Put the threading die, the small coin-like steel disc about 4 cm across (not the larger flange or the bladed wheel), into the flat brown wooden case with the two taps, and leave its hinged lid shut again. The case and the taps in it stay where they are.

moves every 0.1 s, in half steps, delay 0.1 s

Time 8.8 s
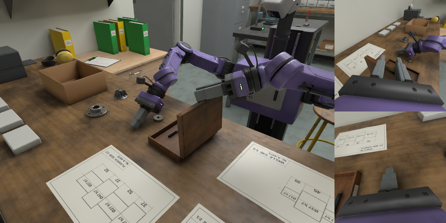C532 R467612405446557438424499565000e518580521 L519569384408535517525521595030e645579397

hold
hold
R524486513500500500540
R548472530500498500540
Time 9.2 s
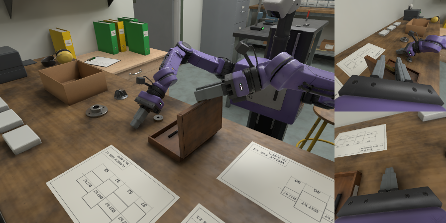C532 R467612405446557438424499565000e518581521 L519569384408535517525521595030e645579397

R574458551500496500540
R587456566500496500529
R595458578502496499500
R597464581502496499500
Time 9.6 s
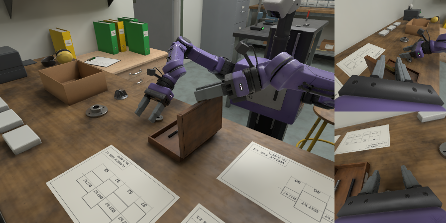C532 R480605414447556436423500563060e518575533 L519569384408535517525521594030e645579397

R588470575502494499500
R575480562
R551488542
hold
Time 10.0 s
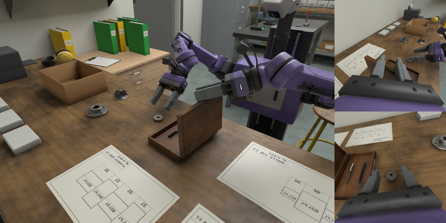C532 R493601425449557435421500562060e520573544 L519569384408535517525521594030e645579397

hold
hold
hold
hold
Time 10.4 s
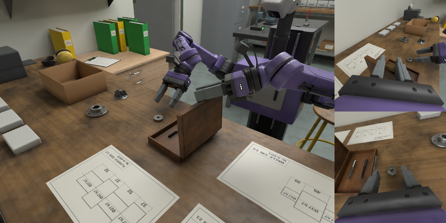C532 R494601426449557435421500561060e520573545 L519569384408535517525521594030e645579397

R489518488
R480534478500498500500
R471550469
R470552467499498498492
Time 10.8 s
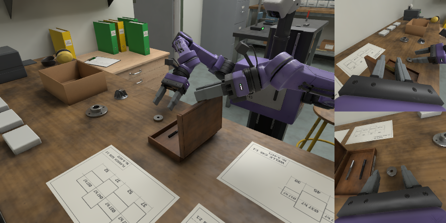C532 R492604424450557435421500561060e519573544 L519569384408535517525521594030e645579397

R475546471
R482538478
R491524487500500500500
R495514493
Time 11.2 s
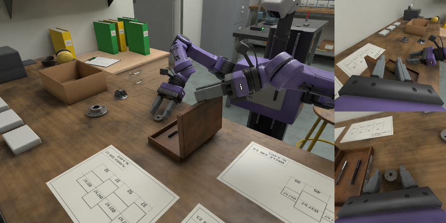C532 R488611419450557435421500561052e517576539 L519569384408535517525521594030e645579397

hold
R500502500500500500460
R500500500500500500460
R500500500500500500463
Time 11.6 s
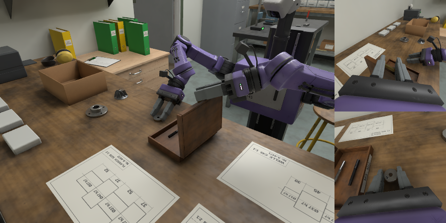C532 R488612419450557435420500561037e517576539 L519569384408535517525521594030e645579397

hold
hold
hold
R499502498
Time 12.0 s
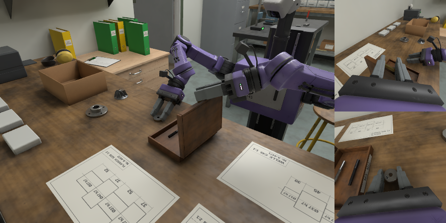C532 R488612419450557435420500561037e517576539 L519569384408535517525521594030e645579397

hold
hold
hold
R504478502
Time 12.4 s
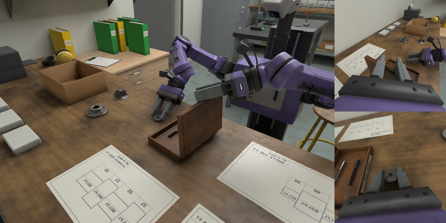C532 R488612419450557435420500561037e517576539 L519569384408535517525521595030e645579397

R507454500
R520432479
R530430452500498500500
R543444422
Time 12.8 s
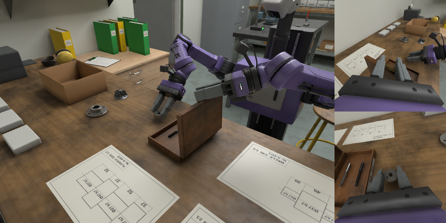C532 R490604417451558435420500561037e519573536 L519570384408535517525521594030e645579397

R548462401500496500500
R548476386
R544484384498496501500
R536486394498496501500
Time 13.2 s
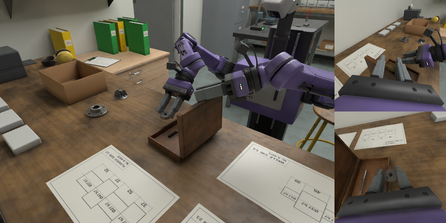C532 R496599403452558434420500559037e523571525 L519570384408535517525521595030e645579397

R529488412498496501500
R518492441
hold
hold
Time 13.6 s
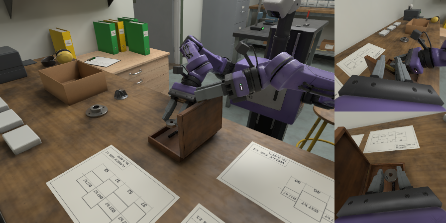C532 R501598389453558433418500558037e528571509 L519569384408535517525521595030e645579397

hold
hold
hold
R493522490
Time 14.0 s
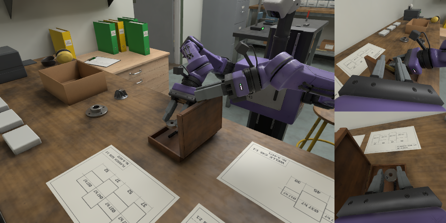C532 R501598389453557433418500558037e528571509 L519570384408535517525521595030e645579397

R486544480
R481560472
R478560469
R481552472
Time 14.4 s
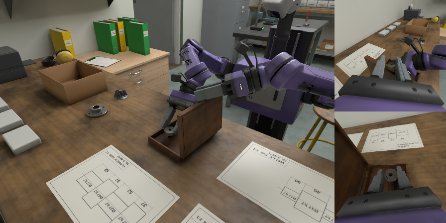C532 R498605385453558433418500558037e528575506 L519570384408535517525521595030e645579397

R484538477
R490526485
hold
hold
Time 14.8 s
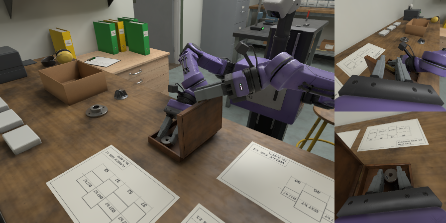C532 R496610382453557433418500558037e527578503 L519570384408535517525521595030e645579397

R500500500
hold
hold
R500498500500500500510
